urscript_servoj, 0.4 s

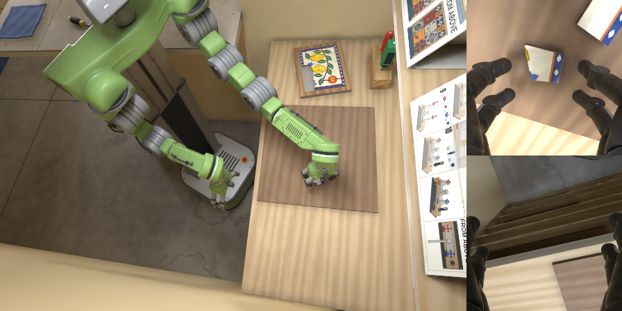R joints 0 -47 91 72 110 159 9, 392 -201 972, 0 0 -100, -19 98 0, 126, tips 18 -74 147, 18 74 147, -18 74 147, -18 -74 147. L joints -16 53 15 28 141 117 24, 670 30 936, 0 0 -100, 68 74 0, 66, tips 19 41 147, 18 -41 147, -18 -41 147, -18 41 147. Torso joints 742. Base. Camera 754 -343 2050, -35 23 -91, 82 54 -18
servoj([0.0080, -0.8197, 1.5957, 1.2630, 1.9218, 2.7765, 0.1532]) # right
rq_move(0) # right
set_thumb([0.018, -0.074, 0.147]) # right
set_index([0.018, 0.074, 0.147]) # right
set_middle([-0.018, 0.074, 0.147]) # right
set_ring([-0.018, -0.074, 0.147]) # right
servoj([-0.2780, 0.9221, 0.2562, 0.4885, 2.4558, 2.0416, 0.4214]) # left
rq_move(121) # left
set_thumb([0.019, 0.041, 0.147]) # left
set_index([0.018, -0.041, 0.147]) # left
set_middle([-0.018, -0.041, 0.147]) # left
set_ring([-0.018, 0.041, 0.147]) # left
set_torso([0.742])
set_base([0.000, 0.000, 0.0000])

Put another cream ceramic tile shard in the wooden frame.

servoj([-0.2746, 0.9126, 0.2651, 0.4938, 2.4532, 2.0478, 0.4142]) # left
rq_move(120) # left
set_ring([-0.018, 0.040, 0.147]) # left
set_base([0.000, 0.000, 0.0001])
